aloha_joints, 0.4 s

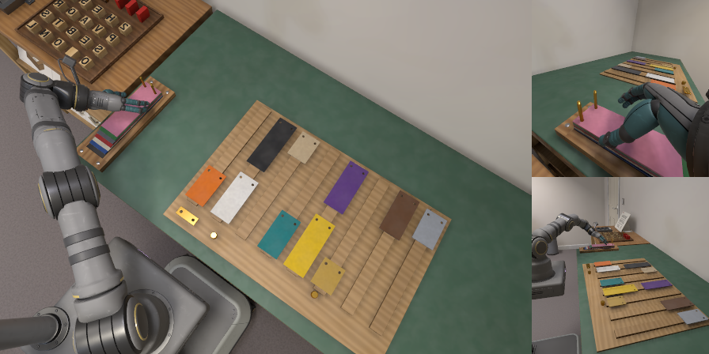R joints -52 68 24 44 106 -99 -11, 472 385 914, 66 -1 -75, 11 -99 11, 65, tips 12 1 105, 18 78 105, 4 78 106. Torso joints 511. Base. Camera 246 -173 1702, 30 17 -94, 58 -82 4
[-0.906, 1.182, 0.414, 0.761, 1.845, -1.734, -0.194, 0.80, 0.012, 0.001, 0.105, 0.018, 0.078, 0.105, 0.004, 0.078, 0.106, 0.511, 0.000, 0.000, 0.000]

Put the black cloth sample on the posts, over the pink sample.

[-0.650, 0.858, 0.415, 1.311, 1.834, -1.537, -0.066, 0.80, 0.013, 0.000, 0.105, 0.018, 0.078, 0.105, 0.004, 0.078, 0.105, 0.511, 0.000, 0.000, 0.000]
